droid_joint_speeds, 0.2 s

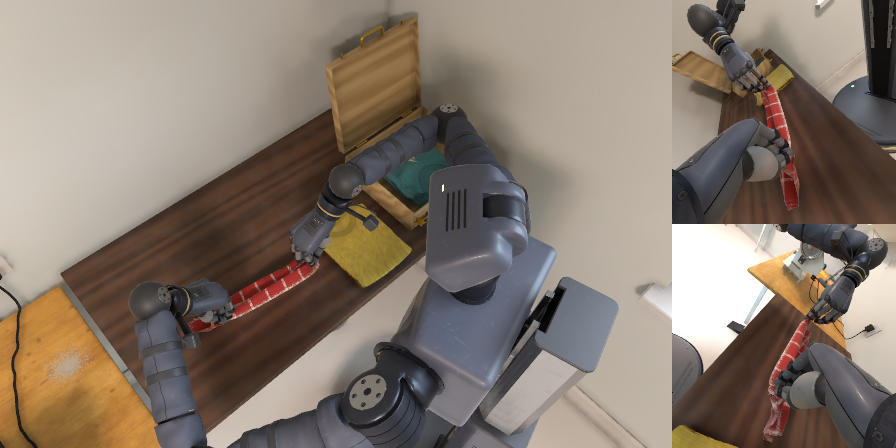R joints 67 50 -77 127 75 -58 2, 395 -66 118, 0 0 -100, 28 96 0, 0, tips 14 41 125, 20 52 126, 4 47 126, -13 47 122, -27 49 109. L joints 53 42 -47 95 98 -91 -63, 483 169 117, 1 0 -100, 29 96 0, 0, tips 20 -54 120, 22 -61 126, 7 -46 124, -12 -49 122, -28 -52 109. Torso joints 634. Base. Camera 14 508 1266, 28 -49 -82, -84 -54 4

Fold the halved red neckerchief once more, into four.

[0.22, -0.03, 0.16, 0.00, 0.29, -0.20, 0.03, 1.00, 0.000, 0.000, 0.000, 0.000, 0.000, 0.000, 0.000, 0.000, 0.000, 0.000, 0.000, 0.000, 0.000, 0.000, 0.000, 0.19, 0.00, 0.07, 0.04, 0.10, -0.15, 0.25, 1.00, 0.000, 0.000, 0.000, 0.000, 0.000, 0.000, 0.000, 0.000, 0.000, 0.000, 0.000, 0.000, 0.000, 0.000, 0.000, 0.000, 0.000, 0.000, 0.00]
